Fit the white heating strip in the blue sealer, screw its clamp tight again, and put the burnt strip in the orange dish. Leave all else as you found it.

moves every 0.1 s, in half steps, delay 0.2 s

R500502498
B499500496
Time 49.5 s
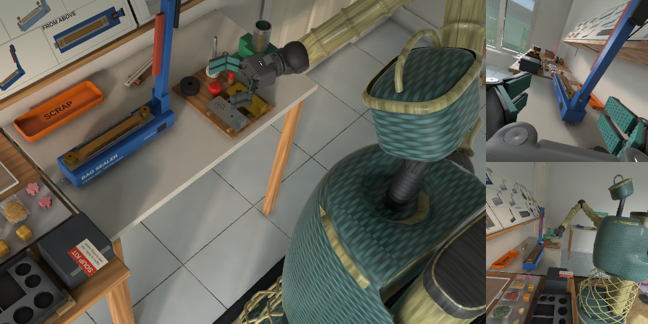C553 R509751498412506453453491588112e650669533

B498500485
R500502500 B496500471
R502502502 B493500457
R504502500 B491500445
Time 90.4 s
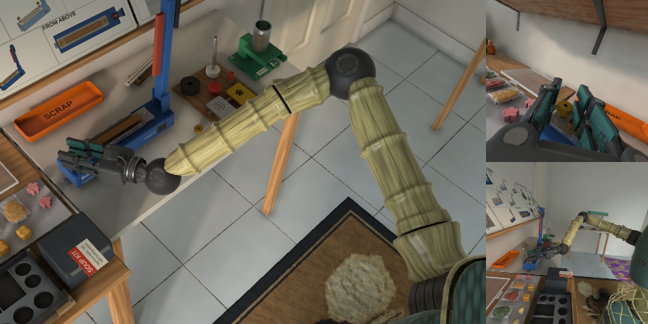C553 R420763447405509529529500596029e574706466

R545500510e540490514
R573500489
R557500484
R521500488
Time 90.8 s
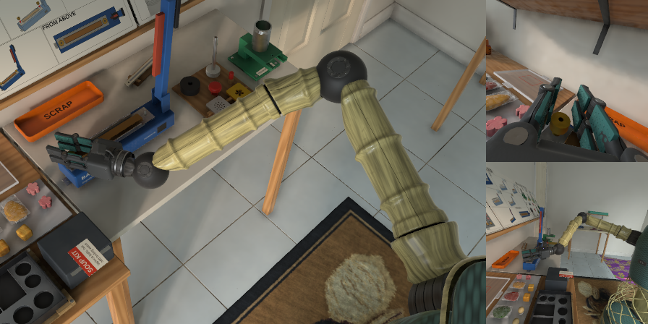C553 R418764449404509528528500596030e575706467

R502502496
hold
R500500498
hold
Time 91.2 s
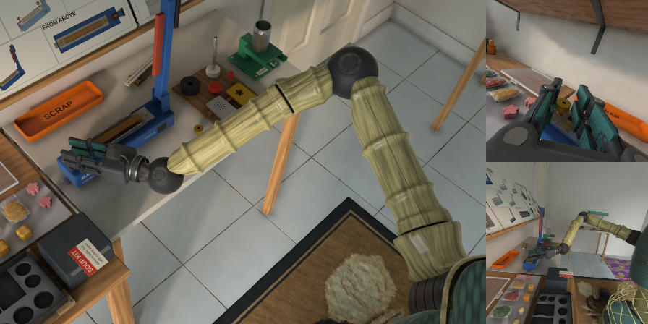C553 R425763447404509528528500596029e580705468

hold
hold
R497502492
R489502487
R458502498
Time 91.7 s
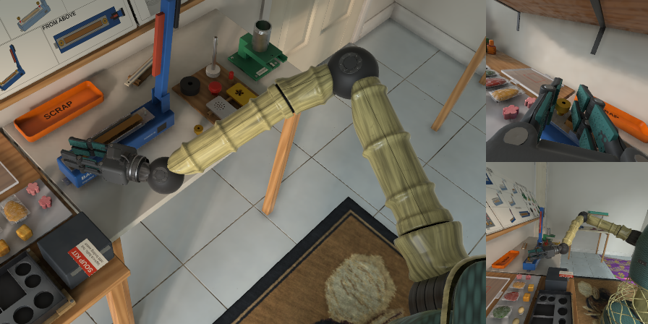C553 R425763446404509528528500596028e580705468

R429502513
R446502522
R490502523
R543500510
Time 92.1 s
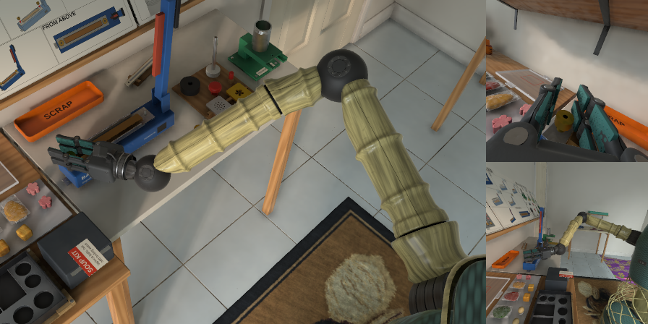C553 R415763448405509528528500596029e574706466

R571500489e558484518
R554502478
R512502475
R459504492
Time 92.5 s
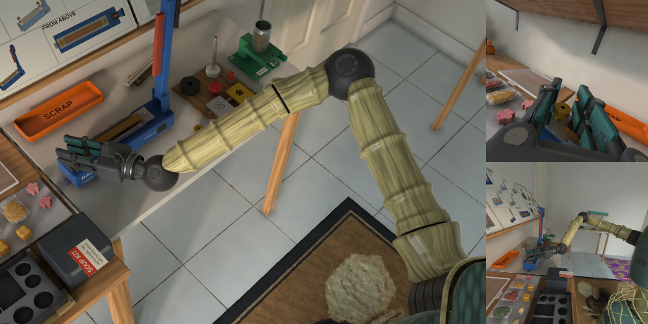C553 R424763447404509528528500596029e578706468

R429502513
R448502521
R490502523
R543500510
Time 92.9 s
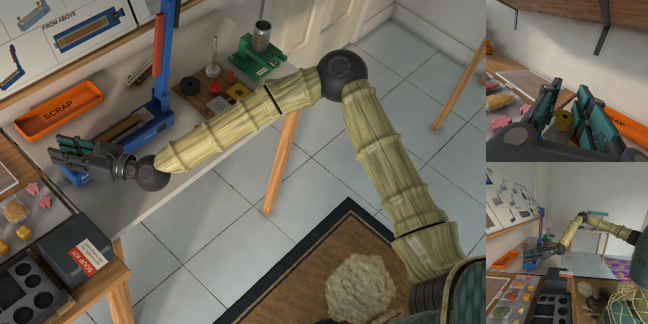C553 R415764449404509528528500596028e572706465

R571500489500500498503
R556504492497504492500
R520502498492506485500
R496504504490508477500e485428473
